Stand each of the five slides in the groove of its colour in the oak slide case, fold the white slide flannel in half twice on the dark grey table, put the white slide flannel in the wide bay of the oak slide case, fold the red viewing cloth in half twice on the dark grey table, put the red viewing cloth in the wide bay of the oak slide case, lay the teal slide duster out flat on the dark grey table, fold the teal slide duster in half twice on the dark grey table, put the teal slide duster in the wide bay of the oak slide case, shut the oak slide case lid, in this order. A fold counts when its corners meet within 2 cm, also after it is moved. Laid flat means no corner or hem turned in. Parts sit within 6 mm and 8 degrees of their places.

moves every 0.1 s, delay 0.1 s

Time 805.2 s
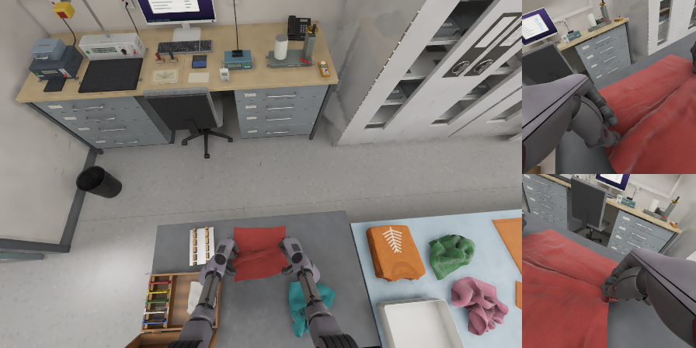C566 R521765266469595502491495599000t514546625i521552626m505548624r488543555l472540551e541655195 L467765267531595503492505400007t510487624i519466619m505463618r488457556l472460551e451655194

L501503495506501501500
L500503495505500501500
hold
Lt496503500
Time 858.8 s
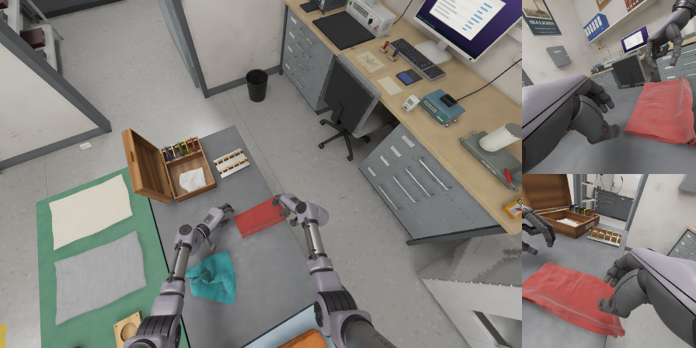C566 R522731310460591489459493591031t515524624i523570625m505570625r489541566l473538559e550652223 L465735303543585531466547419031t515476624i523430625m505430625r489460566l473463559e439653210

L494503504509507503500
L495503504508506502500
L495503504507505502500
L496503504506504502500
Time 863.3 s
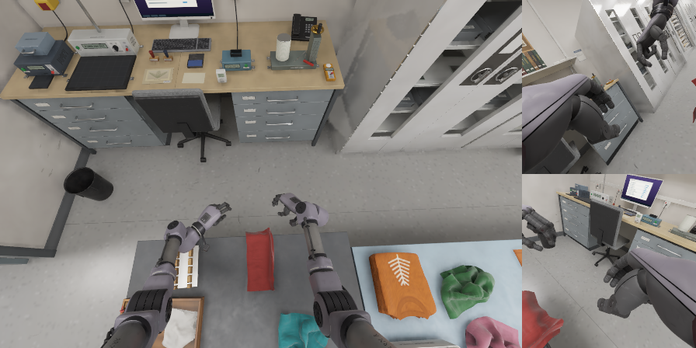C565 R523729311461591489459493591031t515524624i523570625m505570625r489541566l473538559e550649223 L462735307543580541453559435031t515476624i523430625m505430625r489460566l473463559e434647224

Lt498514502i501492500m500505501
Lt498510502i501493500m500505501
Lt499507501m500506500
Lt498511500m500506500
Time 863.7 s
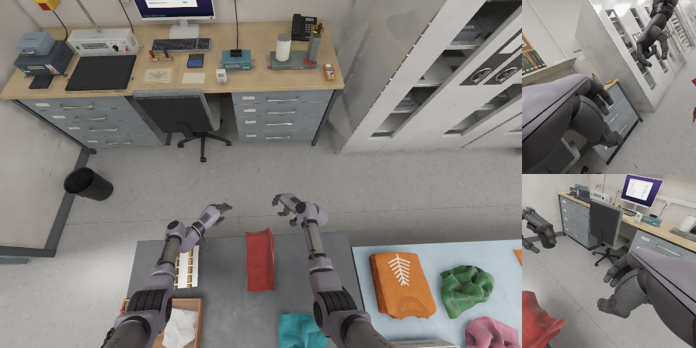C565 R523729311461591489459493591031t515524624i523570625m505570625r489541566l473538559e550649223 L462735307543580541453559435049t512492626i523421625m505436626r489460566l473463559e434647224

Lt498512498m500506499
Lt498512497
hold
Lt500504499
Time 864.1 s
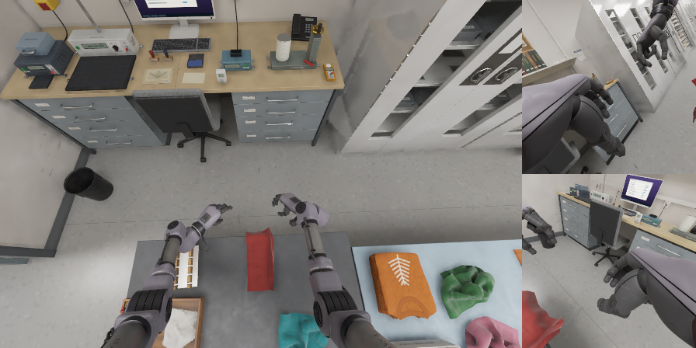C565 R523729311461591489459493591031t515524624i523570625m505570625r489541566l473538559e550649223 L462735307543580541453559435060t510507624i523420625m505442625r489460566l473463559e434647224

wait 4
L501500499
hold
hold
hold
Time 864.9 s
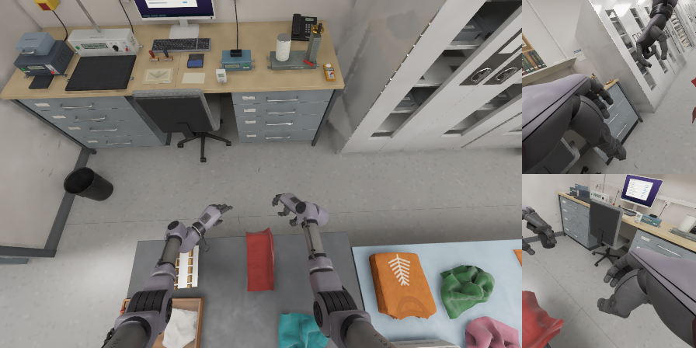C565 R523729311461591489459493591031t515524624i523570625m505570625r489541566l473538559e550649223 L462735307543580541453559435062t510509623i523420625m505443625r489460566l473463559e434648224

Rt498490500i501508500m500494500
Rt497480500m500495501
Rt498487502i501509500m500495501
Rt498492501m500494500
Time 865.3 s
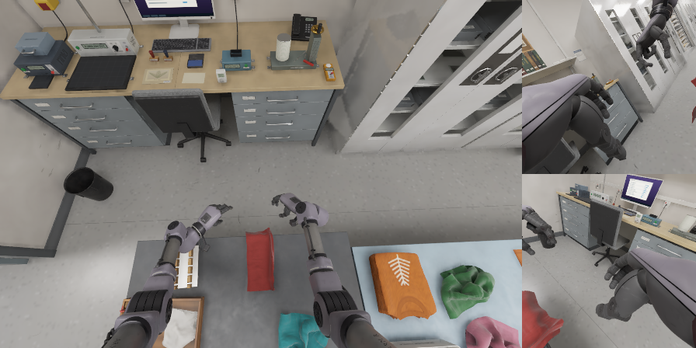C565 R523729311461591489459493591046t513510625i523577625m505565626r489541566l473538559e550649223 L462735307543580541453559435062t510509623i523420625m505443625r489460566l473463559e434648224

Rt499494501m500493499
Rt498490500m500494499
Rt498490499
Rt499490498
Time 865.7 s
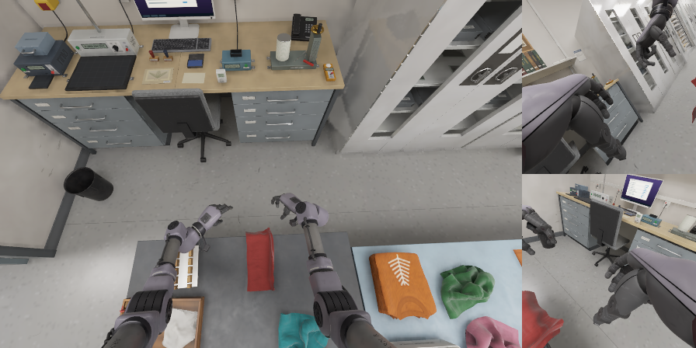C565 R523729311461591489459493591053t512501626i524580625m505558625r489541566l473538559e550649223 L462735307543580541453559435062t510509623i523420625m505443625r489460566l473463559e434648224

Rt499493498
hold
hold
R500499500
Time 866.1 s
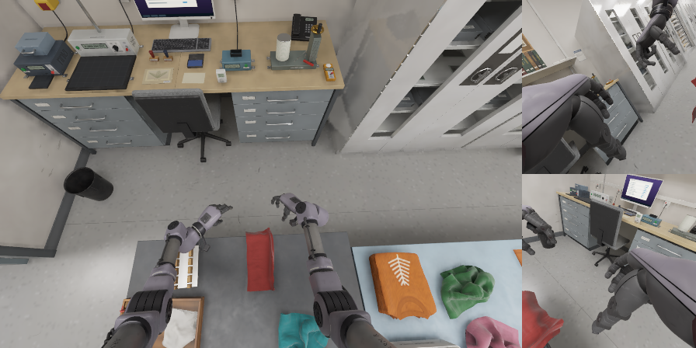C565 R523729311461591489459493591062t510491624i524580625m505557625r489541566l473538559e550649223 L462735307543580541453559435062t510509623i523420625m505443625r489460566l473463559e434648224

Re499505497 L500499500e500507490
Re498511494 Le500514481
Re498516492 Le500519478
Re497518492 Le500521478
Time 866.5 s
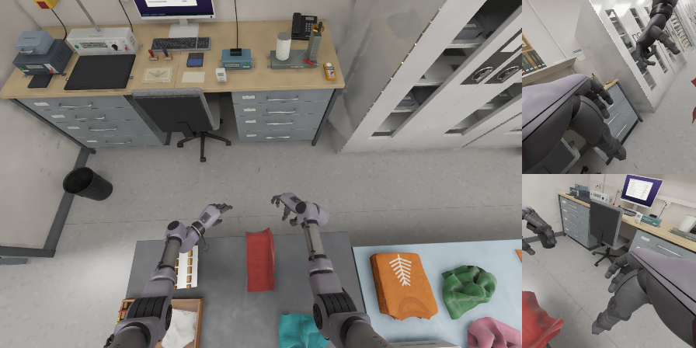C565 R518729312461591490461493592063t510491623i524580625m505557625r489541566l473538559e543651223 L457734310544580541452559435062t510509623i523420625m505443625r489460566l473463559e427650223

Re497518493 Le500520480
R500500500e498516494 L500500500e500518484
Re498513496 Le500514488
R500501500
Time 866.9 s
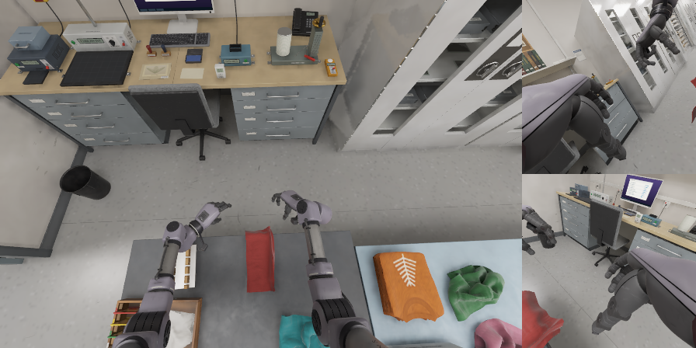C566 R520723309461591489459494591063t510491623i524580625m505557625r489541566l473538559e547653217 L460728305543580541453559435062t510509623i523420625m505443625r489460566l473463559e432653210

hold
hold
hold
R500500500
R500501498498501500500 L502500499496498499500
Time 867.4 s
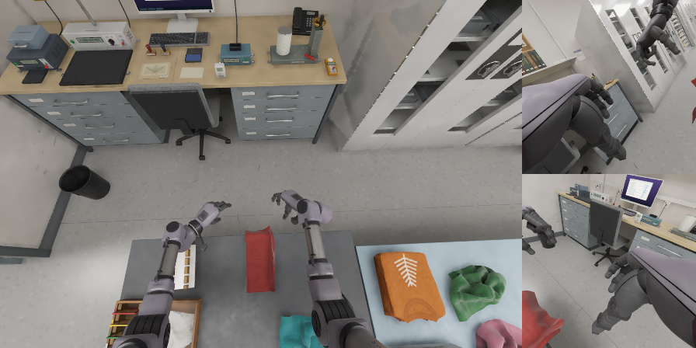C566 R520721309461591489459493591063t510491623i524580625m505557625r489541566l473538559e546653217 L460727305543580541453559435062t510509623i523420625m505443625r489460566l473463559e432653208

R500502497495503501500 L503500497492497498500
R501503495493503502500 L505501496490497497500
R502503495493504502500 L505501496489496497500
R502503495492504501500 L505501496487495497500
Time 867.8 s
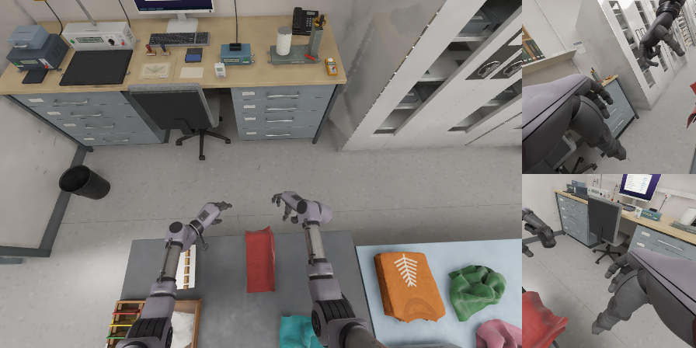C566 R520722307459590485462499593063t510491623i524580625m505557625r489541566l473538559e546653217 L461727304544583535457554428062t510509623i523420625m505443625r489460566l473463559e434653206

R501503493492504501500 L505501495486495497500
R501503494492504502500 L505501495486495496500
R501504494491505502500 L505501495485494496500
R502505494490505502500 L505502495484494496500
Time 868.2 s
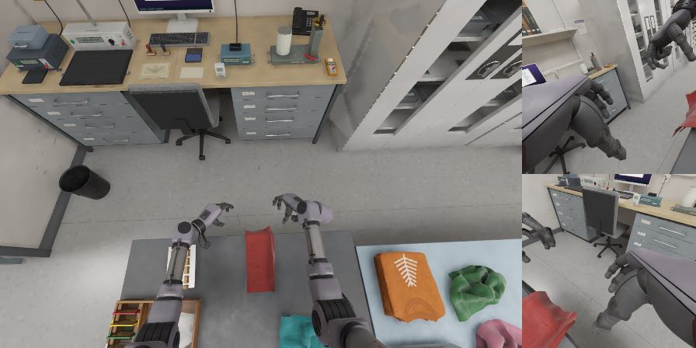C566 R521723304456587477468509594063t510491623i524580625m505557625r489541566l473538559e547653217 L463728301546586521465540415062t510509623i523420625m505443625r489460566l473463559e438654204

R502506493490505502500 L505503495484494496500
R502506493489505502500 L505503495483494496500
R502506493489506502500 L505503495483493496500
R502506493489506502500 L505503495482493495500
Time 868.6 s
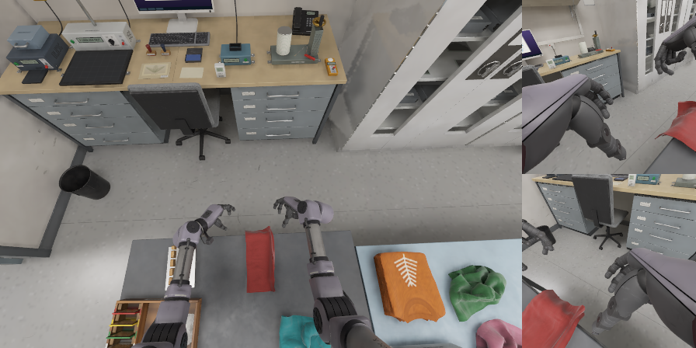C566 R521725301451581467475523594063t510491623i524580625m505557625r489541566l473538559e548653218 L465729298551586504475520405062t510509623i523420625m505443625r489460566l473463559e443654204

R502507493489505502500 L505504494482494495500
R502507493489505502500 L504505494482494496500
R502507494489506502500 L505505494482493496500
R502507493489506502500 L505505494482493495500
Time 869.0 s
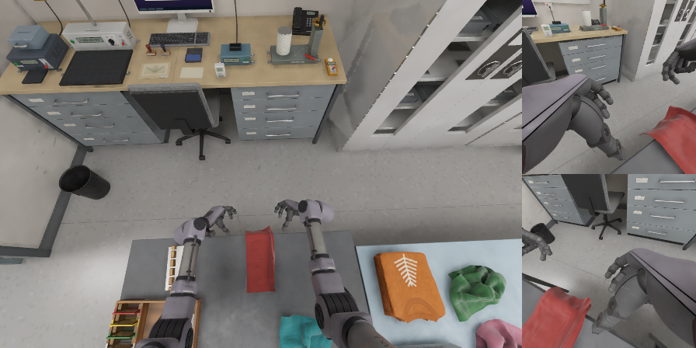C566 R522728297445573459482538591063t510491623i524580625m505557625r489541566l473538559e549652221 L468730295557581487485495401062t510509623i523420625m505443625r489460566l473463559e446654206

R502508493489506502500 L504506494482494495500
R502509493489506502500 L503506494482494496500
R503509493489505502500 L503507494482493496500
R503509493489505502500 L503508493483493496500
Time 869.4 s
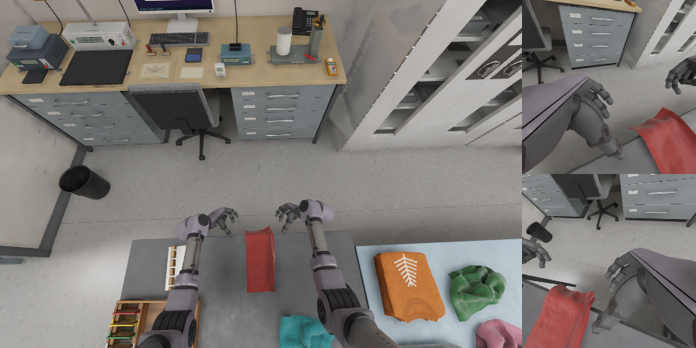C566 R523731294439564453489552585063t510491623i524580625m505557625r489541566l473538559e551652223 L470732292565571472493469405062t510509623i523420625m505443625r489460566l473463559e448654211

R502509493490505502500 L503507494484494496500
R501509494490505502500 L503508493484495496500
R502509494491505502500 L503509494485495496500
R502509495491505502500 L502509494486495496500
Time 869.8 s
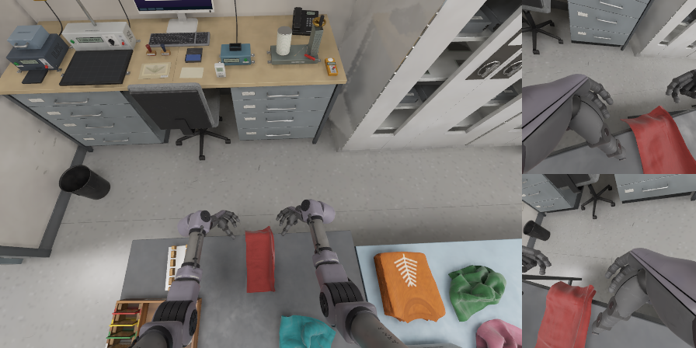C566 R523734291434554448493564576063t510491623i524580625m505557625r489541566l473538559e553651227 L472735289572558462499447415062t510509623i523420625m505443625r489460566l473463559e447653217

R502509495491504501500 L502509494486495496500
R501509496492504501500 L502509496487495497500
R501508496493504501500e502499509 L502508497488496497500
R500508496494503501500e502499510 L502508497490496497500
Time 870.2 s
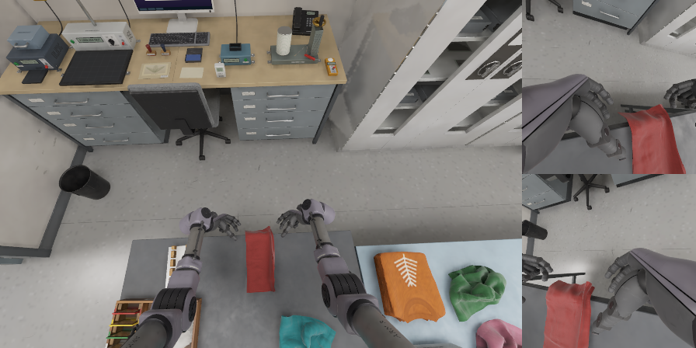C566 R524738289429545446496574567063t510491623i524580625m505557625r489541566l473538559e554650232 L473739286578545457502430429062t510509623i523420625m505443625r489460566l473463559e446651224

R499508496494503501500 L502508496491497498500
R499507497 L502507497494498499500
R500508497 L502507498
R499507497500500500500 L502507498
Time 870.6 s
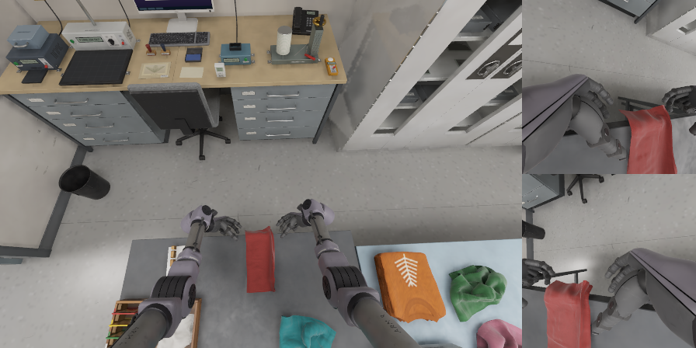C566 R524741291425540447498579561063t510491623i524580625m505557625r489541566l473538559e555649240 L474742289582537455502421438062t510509623i523420625m505443625r489460566l473463559e446649235

R499506498 L502507498
R499506498 L502506499
R499505499 L501506499
R499503499
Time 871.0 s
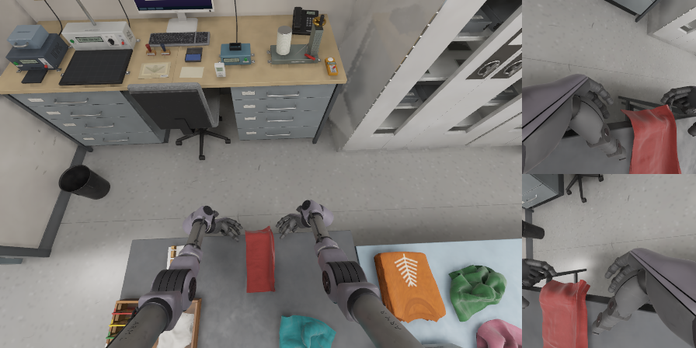C566 R524744290425540446498579561063t510491623i524580625m505557625r489541566l473538559e555648243 L475744288582537455502421439062t510509623i523420625m505443625r489460566l473463559e446648239

hold
hold
R497500499 L504501500
R494501499 L508501500
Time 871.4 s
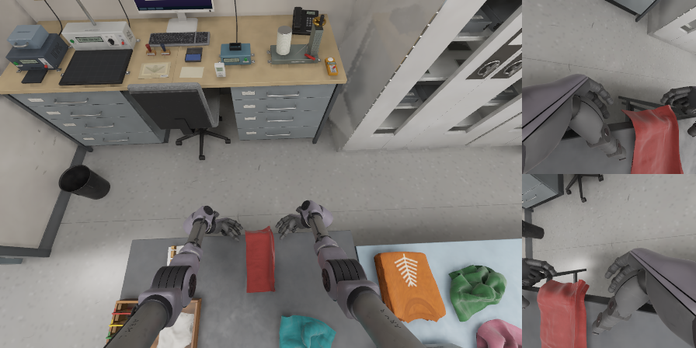C566 R523745290425540447498579561063t510491623i524580625m505557625r489541566l473538559e554647244 L475745288582537455502421439062t510509623i523420625m505443625r489460566l473463559e446647241

R491501498 L511501499
R490500498 L511501499
R489500498 L513501499
R490501498 L514501499
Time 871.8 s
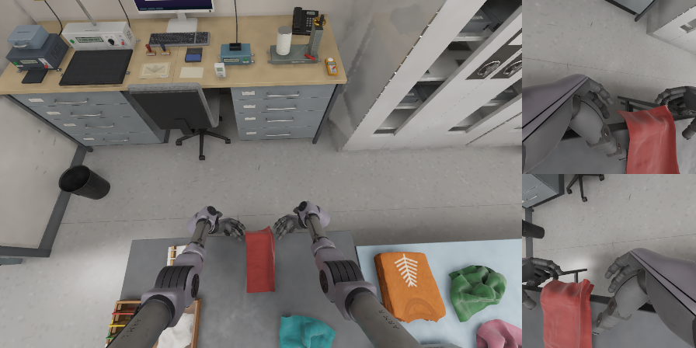C566 R520745289426540446498579562063t510491623i524580625m505557625r489541566l473538559e552647243 L479746288582537455502421438062t510509623i523420625m505443625r489460566l473463559e448647241

R490501498 L515501499
R488500498 L515500499
R488499498 L514500499500500500500
R490499498 L512500499
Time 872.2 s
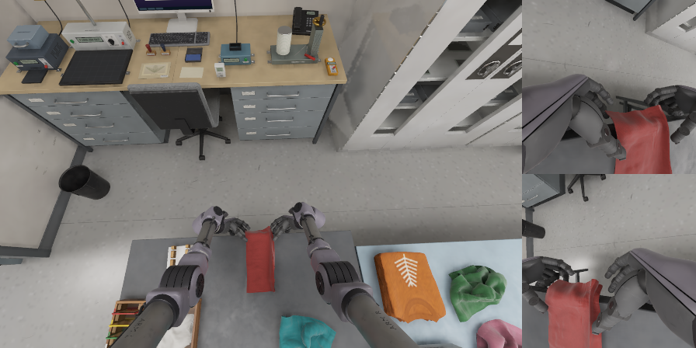C566 R515745289426540446498579562063t510491623i524580625m505557625r489541566l473538559e550647242 L485746288581537455502421438062t510509623i523420625m505443625r489460566l473463559e451647241

R492499498 L511499499
R492498498 L510498499
R495497498501500500500 L506497498501499500500
R498496498 L502496498
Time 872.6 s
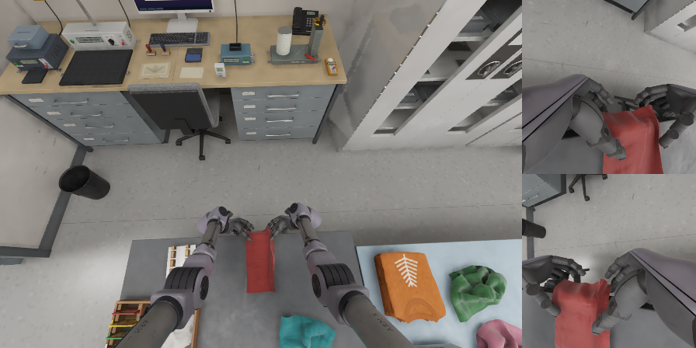C566 R511744288426540446498579562063t510491623i524580625m505557625r489541566l473538559e547648241 L490745288581537455502421438062t510509623i523420625m505443625r489460566l473463559e454647239

R500495498502500500500 L501495498502500500500
R500494499502501501500 L501493498502500500500
R500493498503501501500 L500492498503499500500
R500493498503500500500 L500492498503499500500
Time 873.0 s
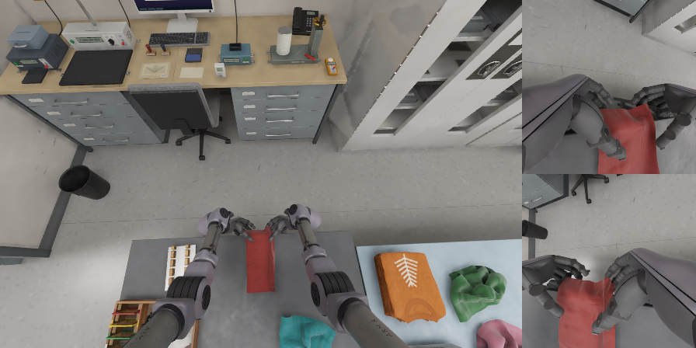C566 R511742288425541448498577564063t510491623i524580625m505557625r489541566l473538560e547650236 L490743288581539456502423436062t510509623i523420625m505443625r489460566l473462560e455650233

R500493498503500500500 L500492498
R500493499 L500492498502500500500
R500494499502501500500 L500493498502500500500
R499496499 L500495499502499500500
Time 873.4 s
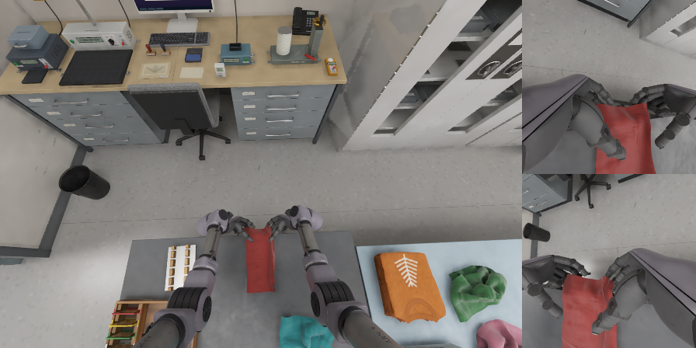C566 R511739288426543449497574567063t510491623i524580625m505557625r489541566l473538560e546651230 L490739288581540458502426433062t510509623i523420625m505443625r489460566l473462560e456651227

R499498499501500500500
hold
L501500500
hold
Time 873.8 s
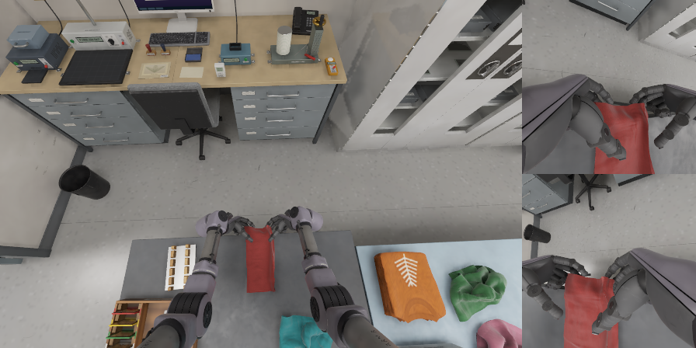C566 R511738288425544450498573568063t510491623i524580625m505557625r489541566l473538559e546652228 L490738288581541459502427432062t510509623i523420625m505443625r489460566l473463559e457652225

hold
Lt501492501i499507500
Lt502485502i500505501
Lt503476503i500505501
Lt503477502i500505501
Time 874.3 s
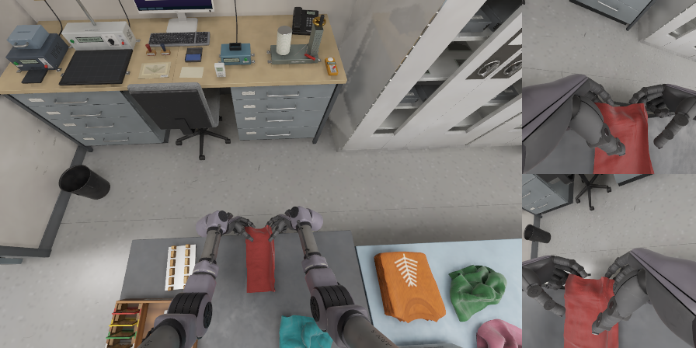C566 R511738288425544450498573568063t510491623i524580625m505557625r489541566l473538559e546652228 L491738288581541459502427432052t511501625i523425625m505443625r489460566l473463559e457652225

Lt503478500
Lt503485498i499505500
Lt502490498i499506500
Li499506500
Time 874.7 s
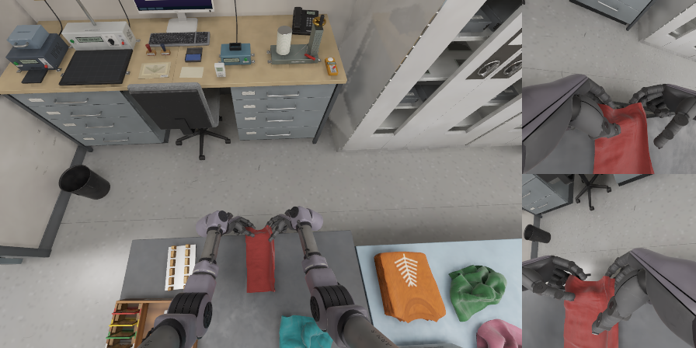C566 R511738288425544450498573568063t510491623i524580625m505557625r489541566l473538559e546652228 L491738288581541459502427432025t515476626i523429626m505443625r489460566l473463559e457652225

Li499507499
Lt500499500i499506499
hold
hold
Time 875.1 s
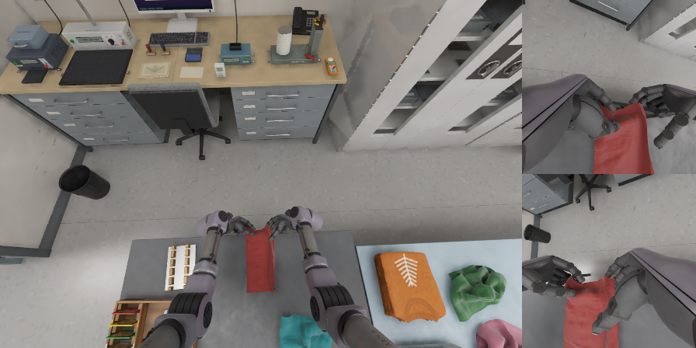C566 R511738288425544450498573568063t510491623i524580625m505557625r489541566l473538559e546652228 L491738288581541459502427432014t516469625i522438626m505443625r489460566l473463559e457652225

Li500501500
Rt501507501i499493501
Rt502512502i500495501
Rt504525503i500495501
Rt504524502i500495501
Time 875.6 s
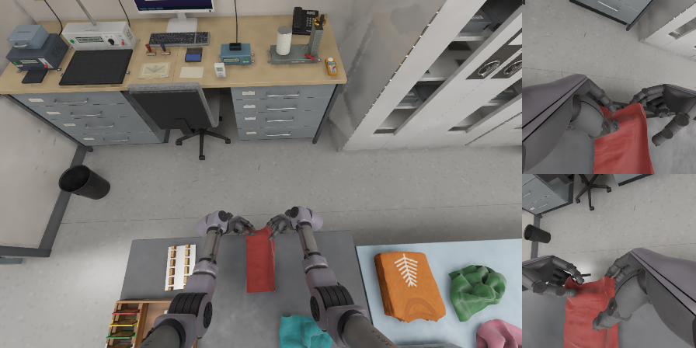C566 R511738288425544450498573568054t511498625i523576626m505557625r489541566l473538559e546652228 L491738288581541459502427432012t516469625i522440626m505443625r489460566l473463559e457652225

Rt503522500
Rt502515499i499494500
Rt502511498i499493499
Ri499492499
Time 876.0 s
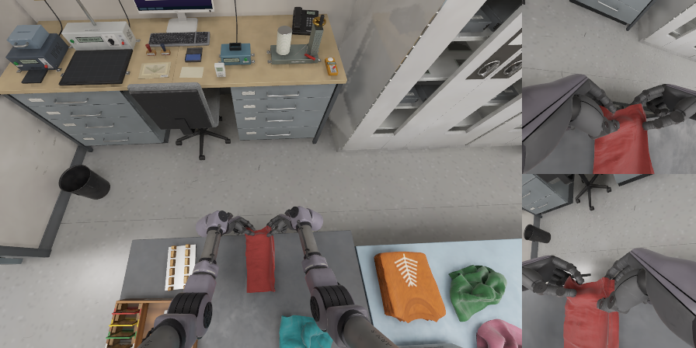C566 R511738288425544450498573568024t515525626i523570627m505557625r489541566l473538559e546652228 L491738288581541459502427432012t516469625i522440626m505443625r489460566l473463559e457652225

Ri499493499
Ri499494499
hold
hold
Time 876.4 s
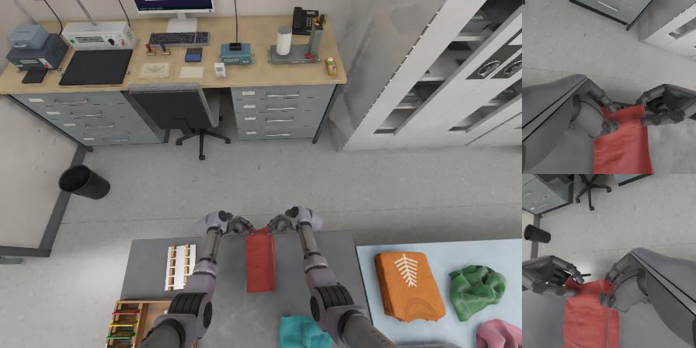C566 R511738288425544450498573568013t516531625i522561625m505557625r489541566l473538559e546652228 L491738288581541459502427432012t516469625i522440626m505443625r489460566l473463559e457652225

hold
R500499500 L500499500
R500499500501500500500 L500499500501500500500
R500499500 L500499500
R500499499501500500500 L500498500501500500500
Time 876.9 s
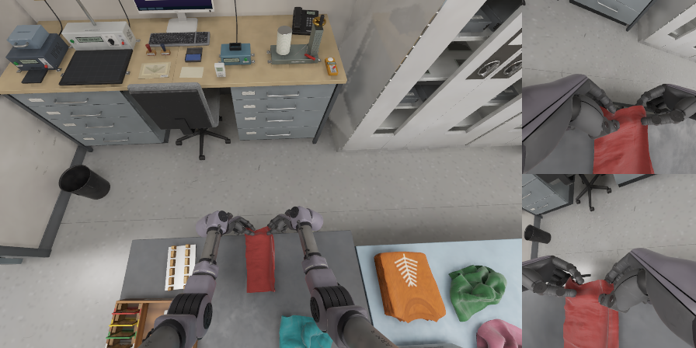C566 R511737288425544451498573569012t516532625i522559625m505557625r489541566l473538559e546652228 L491737288581542459502428431012t516469625i522440626m505443625r489460566l473463559e457652224

R500498500 L500498500
R500498499501500500500 L500499499501500500500
L500499500
R500499500501500501500 L500498500501500500500
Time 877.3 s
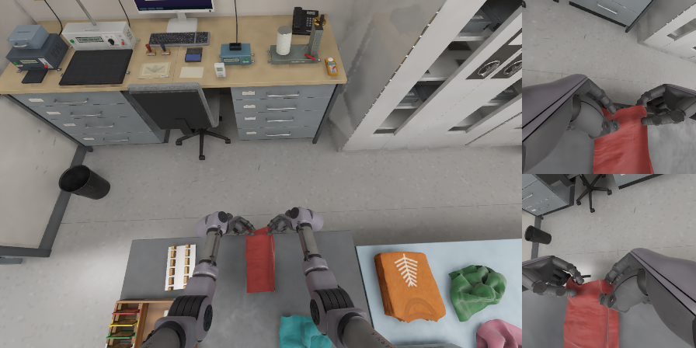C566 R511737288425545451498572570012t516532625i522559625m505557625r489541566l473538559e546652226 L491737288581542460503428430012t516469625i522440626m505443625r489460566l473463559e457652223

R500498501
R500498500501500500500 L500499499501500500500
hold
hold
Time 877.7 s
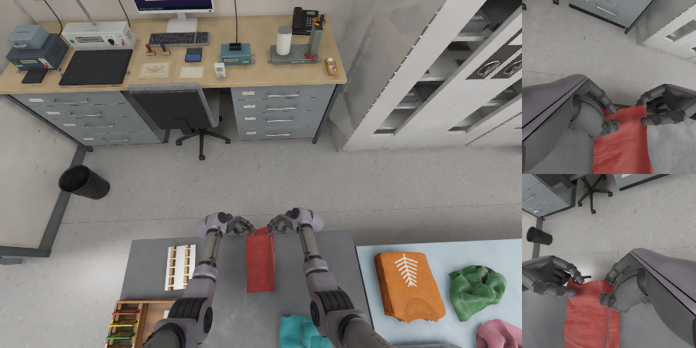C566 R511736288425545452497571571012t516532625i522559625m505557625r489541566l473538559e546652225 L491736288581543460503429429012t516469625i522440626m505443625r489460566l473463559e457652222

hold
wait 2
Rt499504500i500497500m500496500 Lt499495500i500504500m500503500
Rt499505500i500496500m500495500 Lt499494500i499506500m500505500
Rt499505500i500496500m500495500 Lt499494500i499506500m500505500
